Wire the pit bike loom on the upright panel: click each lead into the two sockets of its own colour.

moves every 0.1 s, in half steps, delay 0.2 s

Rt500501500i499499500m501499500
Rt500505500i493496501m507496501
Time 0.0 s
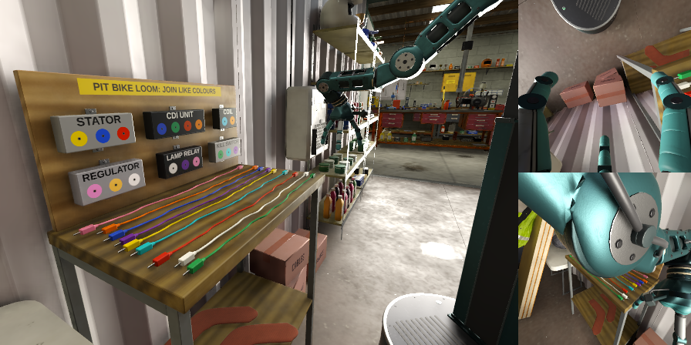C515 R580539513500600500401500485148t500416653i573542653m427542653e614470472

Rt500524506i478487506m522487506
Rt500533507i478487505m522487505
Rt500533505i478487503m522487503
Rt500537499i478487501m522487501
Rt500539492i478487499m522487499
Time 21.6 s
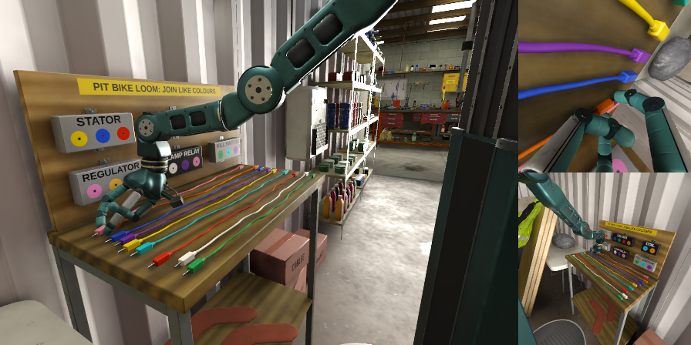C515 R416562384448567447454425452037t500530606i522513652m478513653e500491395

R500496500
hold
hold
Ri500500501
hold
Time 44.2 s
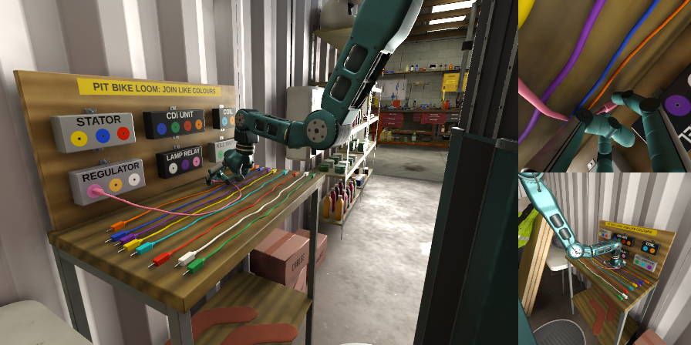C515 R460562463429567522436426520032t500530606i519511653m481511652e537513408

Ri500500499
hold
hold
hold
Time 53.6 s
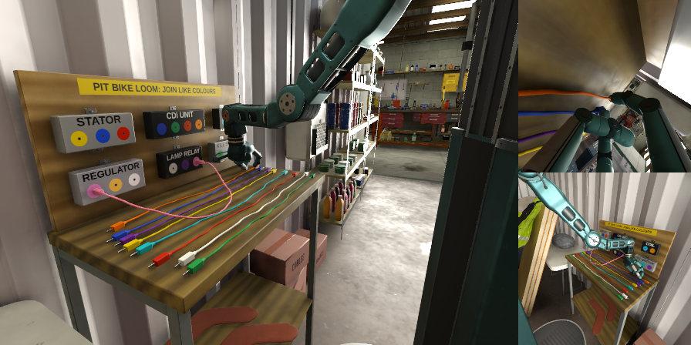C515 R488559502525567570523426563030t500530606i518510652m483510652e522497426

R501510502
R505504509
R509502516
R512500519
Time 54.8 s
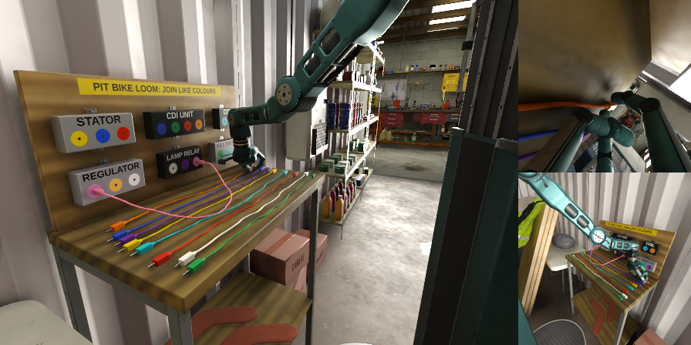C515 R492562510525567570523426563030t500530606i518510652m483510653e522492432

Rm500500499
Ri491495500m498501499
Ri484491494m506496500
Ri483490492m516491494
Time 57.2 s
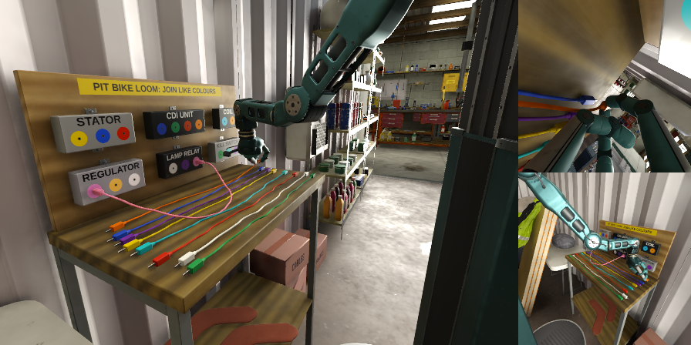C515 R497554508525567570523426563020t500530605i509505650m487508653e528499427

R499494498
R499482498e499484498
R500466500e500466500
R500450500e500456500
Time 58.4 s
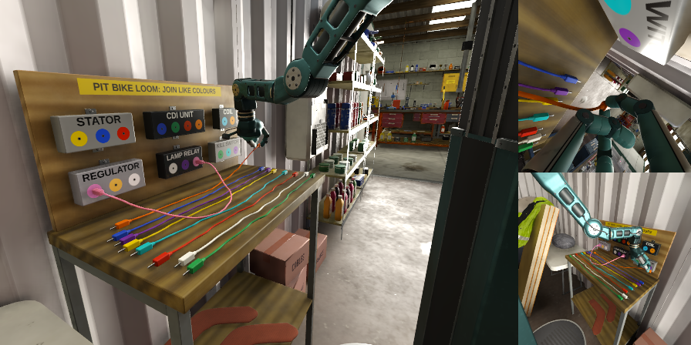C515 R497538508525567570523426563020t500530605i509505650m487508653e528483427

R500500500
hold
R503496497500494500500
R505490494500486500500
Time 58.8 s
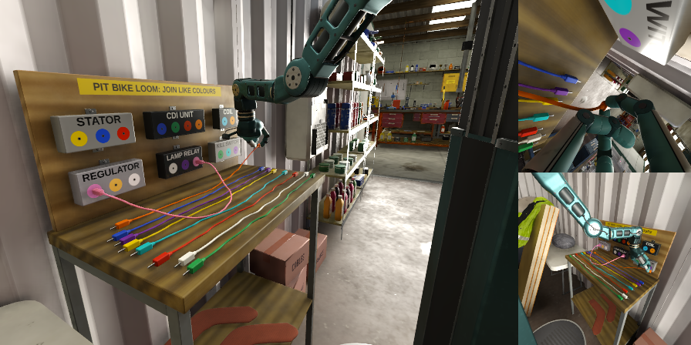C515 R497538508525567570523426563020t500529605i509505650m487508653e528483427

R509482489500474500500
R513476486500464500500
R514472483500456500500
R514468483502450499500
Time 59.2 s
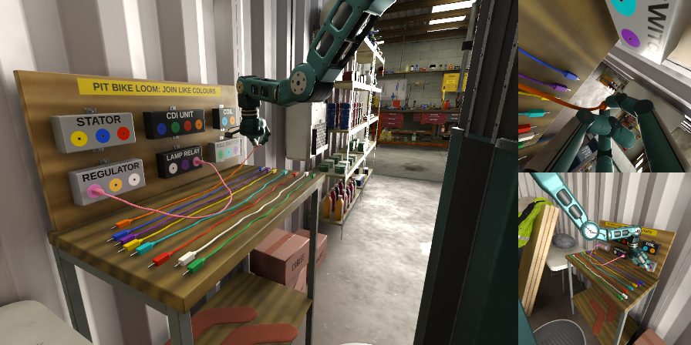C515 R498535506512567573512426566020t500530605i509505650m487508653e533488423

R512468484502446499500
R511468486500446500500
R507470489500446500500
R506472492500446500500
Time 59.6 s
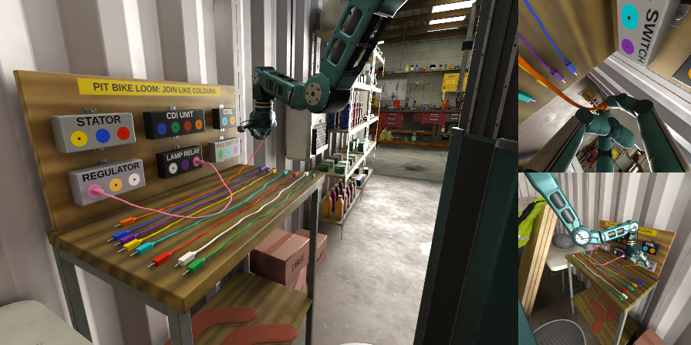C515 R499529502485567572487426566020t500530605i509505650m487508653e540494418

R502476493500446500500
R501476496500448500500
R498476499502448499500
R494474500506446500500
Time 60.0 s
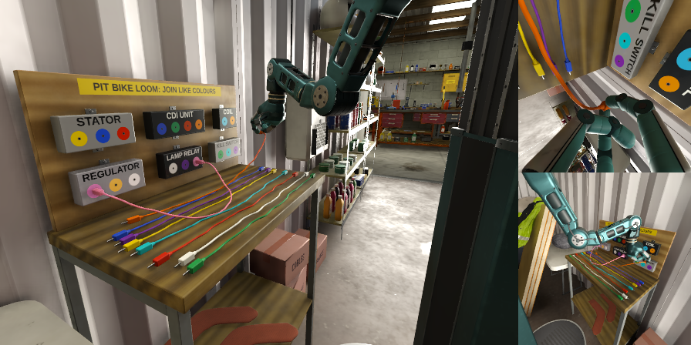C515 R499523500458567561463426556020t500530605i509505650m487508653e545494420

R482468501509448502500
R468462503509454503500
R453464510504466501500
R442476517498480499500
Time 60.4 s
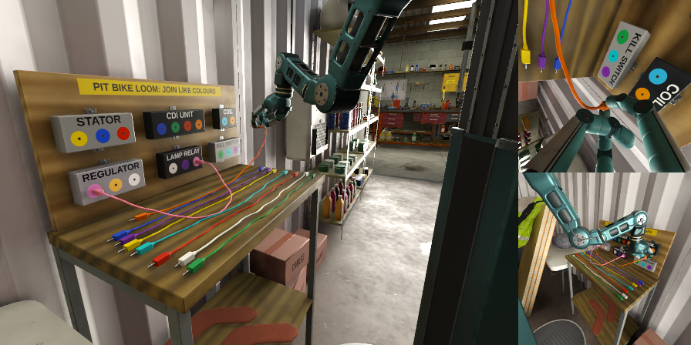C515 R495517500438564546447423535021t500530605i509505650m487508653e546492424

R446486520493490496500
R459496518493496496500
R479498513495500497500
R493498504498500499500
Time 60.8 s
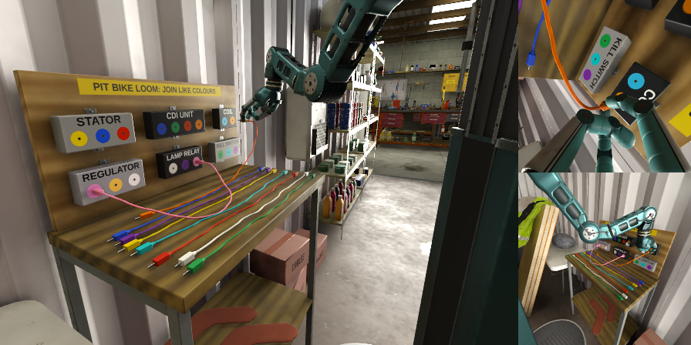C515 R485513504435566537442425532020t500530605i509505650m487508653e539485433

hold
hold
hold
R492502502500506500500
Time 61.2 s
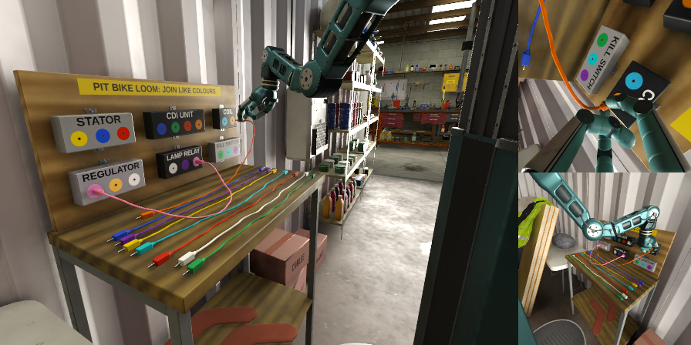C515 R484513505435567536442426533020t500530605i509505650m487508653e538483434

R487504504500510500500
R487502504502508499500
R489500505
R491500505
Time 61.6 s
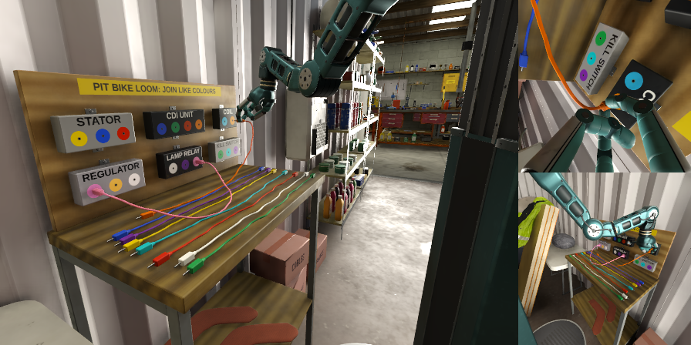C515 R482514505437567539443426536020t500530605i509505650m487508653e537483433

R489500505
R486500508
R482500509
R478500511
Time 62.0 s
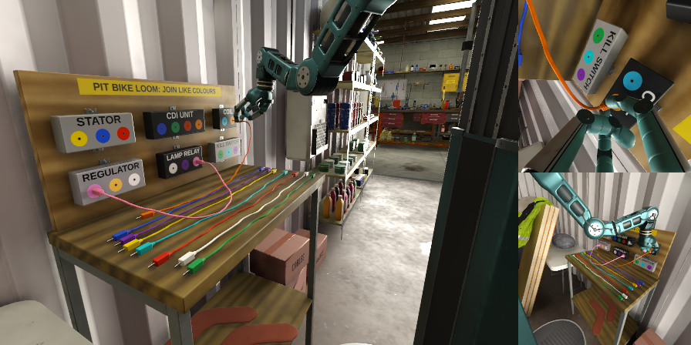C515 R480514507437567540443426536020t500530605i509505650m487508653e536482434

R474504512
R473504514501500502500
R469504515t500500502
R475506514
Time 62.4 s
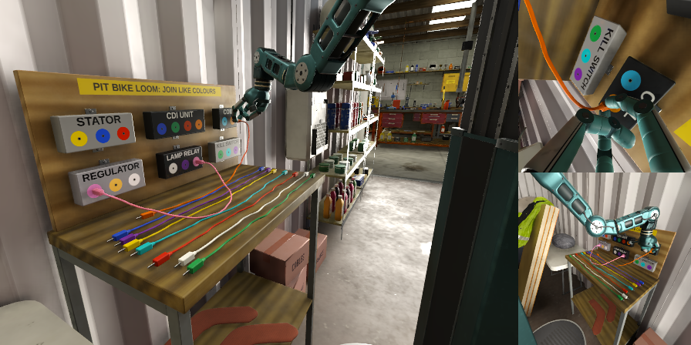C515 R478514508437567540444426536020t500530605i509505650m487508652e534479436

R479506513t500500501
R486504508
R493502504t500500498
R495502504
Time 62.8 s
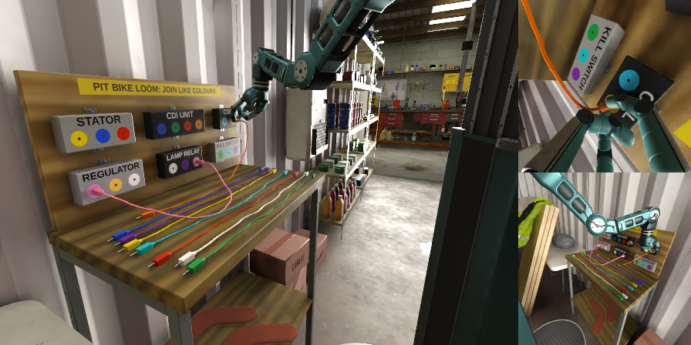C515 R477514508437567540444426536020t500530607i509505649m487507652e534479436

hold
hold
Rt500500501i502501499m500500499
Ri509505499m490506500
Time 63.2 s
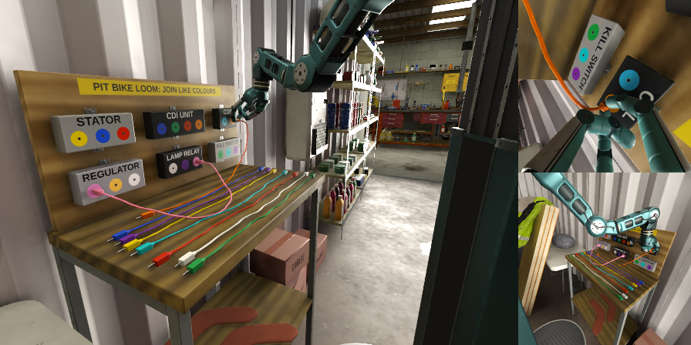C515 R478514508437567540444425536020t500530605i509505650m487508652e534480436

Rm491505499
Rt500500501i509505498m491505498
Ri508504501m498501500
Ri503502503m502499502
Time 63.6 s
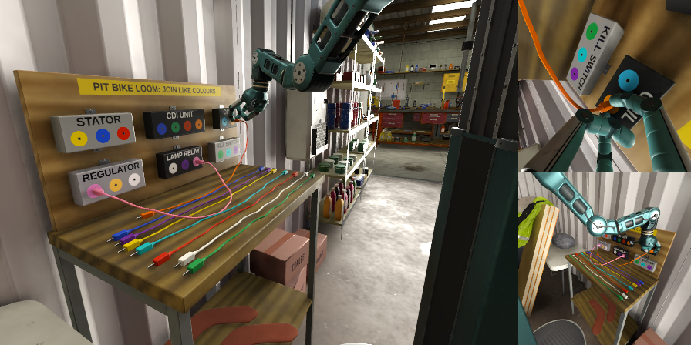C515 R476514509437567540444425536033t500530606i517510648m479512651e534480436

Ri500500503
Ri498499503m503498501
R498502501
hold
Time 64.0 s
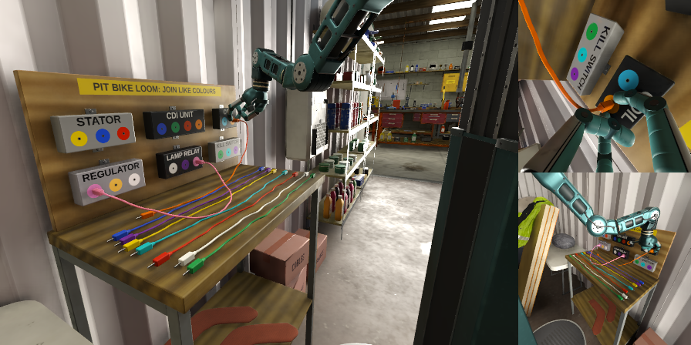C515 R477514509437567540444425535034t500530607i520512651m480511653e534480436

Ri499499501
Ri499499501
R504498499i499499502
R515488494
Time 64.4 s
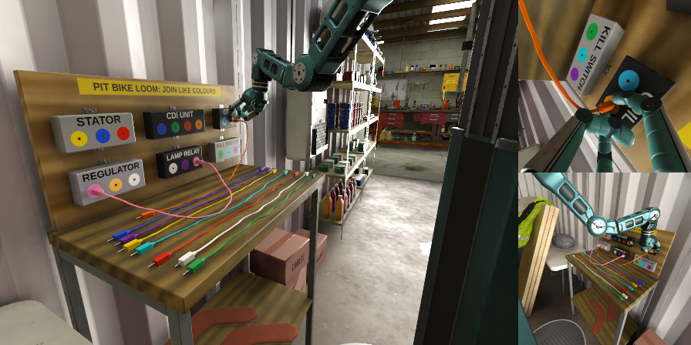C515 R476514509437567540444425536032t500530607i519511652m481511653e534480436

R531478485i500500501
R550482464510498505500i500500499
R562496440517496509500
R551520412513492509500
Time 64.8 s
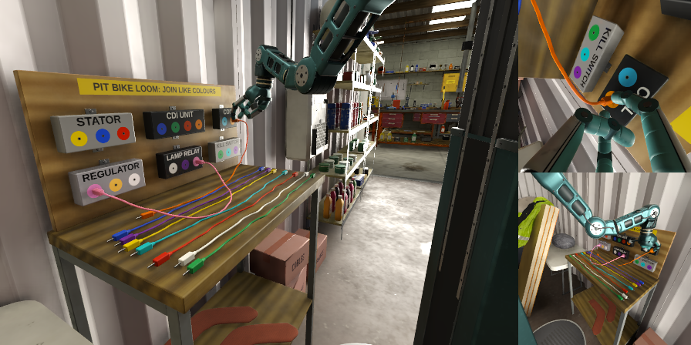C515 R482511505436565541444424534032t500530607i518510654m481511653e538484433

R531540393506486505500
R510554385500482500500
R497556384497482497500
R491550384494480495500
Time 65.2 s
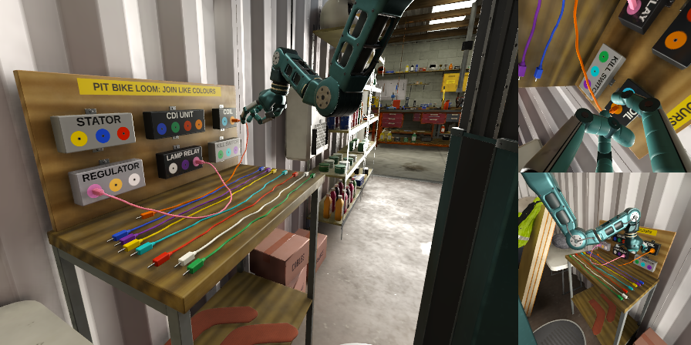C515 R489517484430560539445420524032t500530607i518510653m481511653e547498413

R486546381493478496500
R481540380493476498500
R479538379493476498500
R477536380495476497500
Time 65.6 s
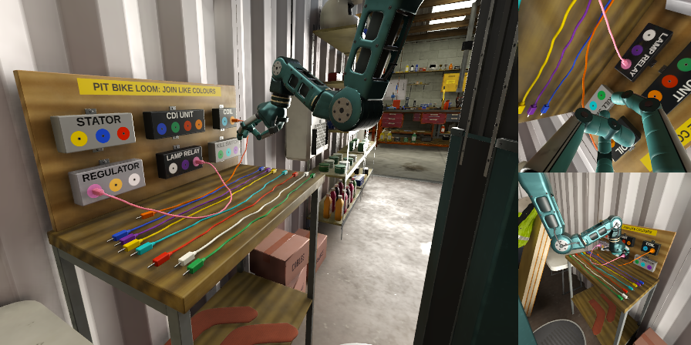C515 R486527459427563526440423519032t500530607i518510653m481511653e552503398

R475534380496476499500
R475532380498474501500
R473532381498474501500
R468534384500474500500
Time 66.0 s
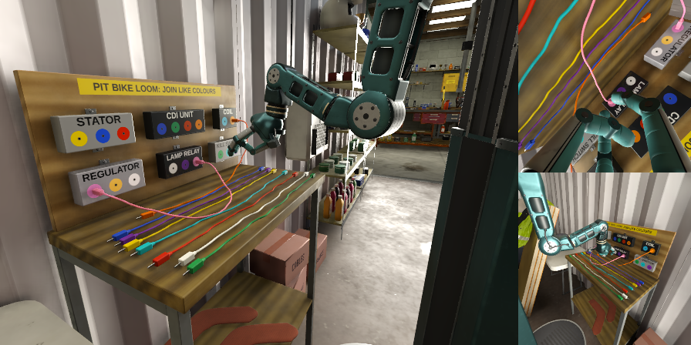C515 R480535434425565512436424510032t500530607i518510653m481511653e559505387

R462538386501474502500
R453540391499476502500
R443544398498476501500
R422546419498474501500
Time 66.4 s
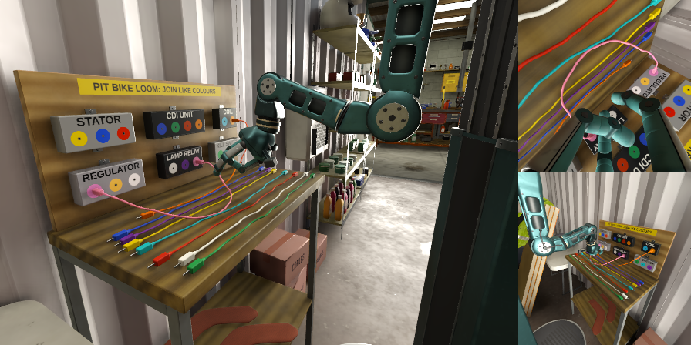C515 R472542410423564499436423498031t500530607i518510653m481511653e563505383

R406546442499474502500
R397536484499476502500
R399528519500478500500
R413518536500482500500
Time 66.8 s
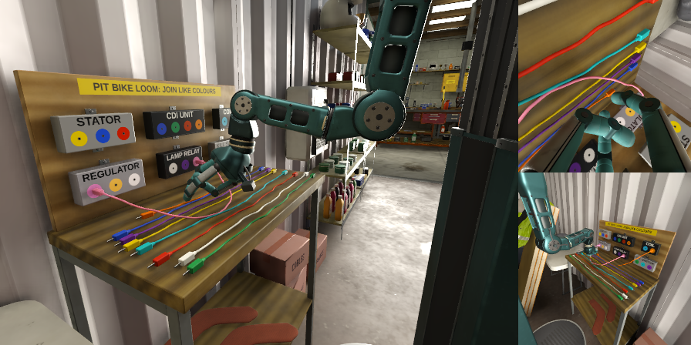C515 R454551397424563485438423487032t500530607i518511653m481511653e550504386

R432514537500488500500
R452508529500492500500
R468504520500494500500
R484502509
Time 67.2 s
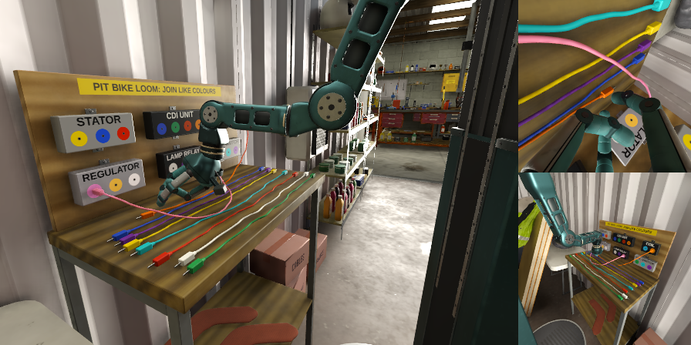C515 R439555404426563477440422481032t500530607i518511653m481511653e533499393

hold
hold
hold
R496506493
R490514486
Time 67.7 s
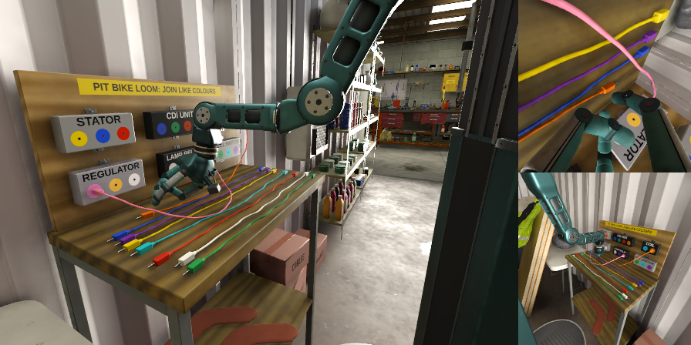C515 R437555405426563476440422480032t500530607i518511653m481511653e530497394

R485520484501502502500
R485522486
R490520488
R494516493
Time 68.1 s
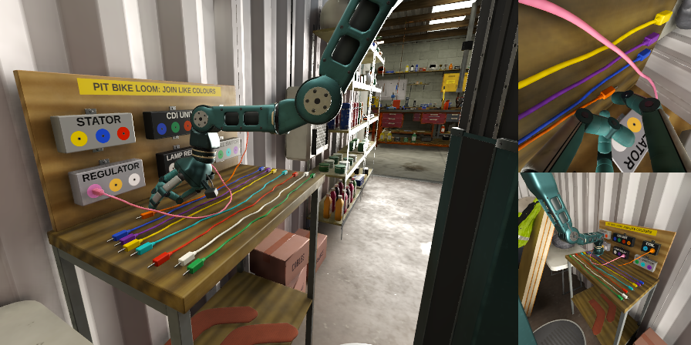C515 R434558403426563476440422481032t500530607i518511653m481511653e528497394

R497514497
R500510500
hold
hold
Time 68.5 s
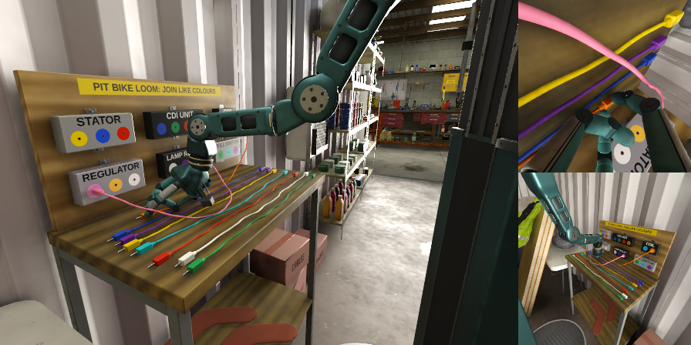C515 R433562401426563476440422481031t500530607i518511653m481511653e527496394

R500500500
hold
Ri491495500m508495500
Ri484491493m516491494
Ri483490491m516491493
Ri484491490m518490489
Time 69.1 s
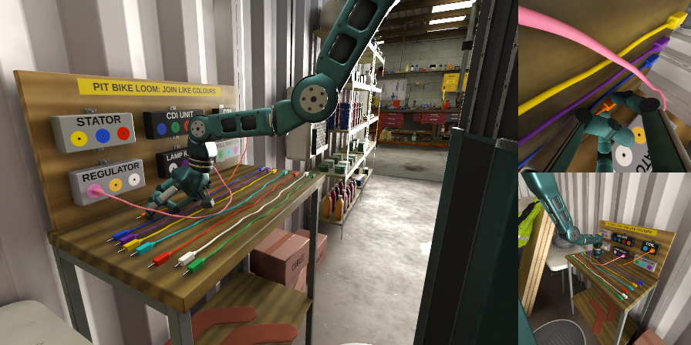C515 R433562401426562476441422481028t500530607i516509653m484509653e527496394

Rm518489488
hold
hold
Rt500500499i485491490
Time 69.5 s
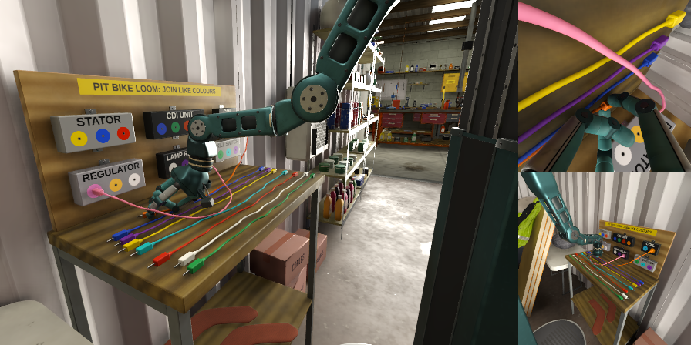C515 R433562402425562477441422481021t500530607i513507652m489506650e527496394

hold
Ri484491490m516491490
hold
hold
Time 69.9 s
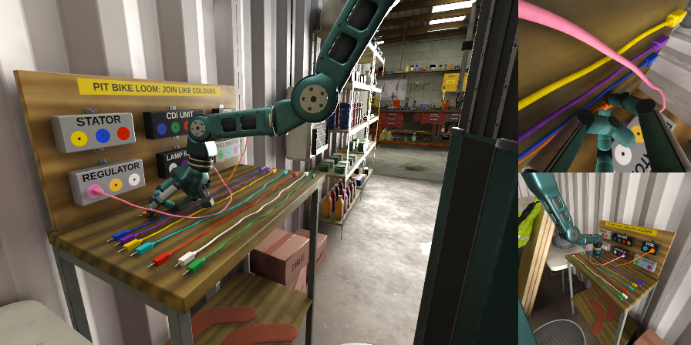C515 R433562402425562477441422481021t500530606i513508652m490506650e527496394

R504482499
R511462495
R533450484
R562452471
R582462461
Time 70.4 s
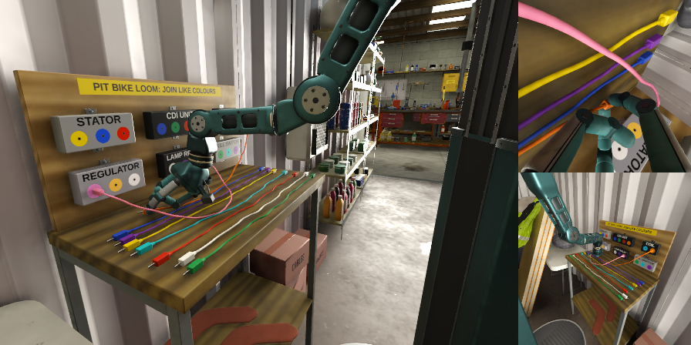C515 R435557401426563477440422481021t500530606i514508652m491505650e531498392

R587476456
R571502458
R549524467
R522534481
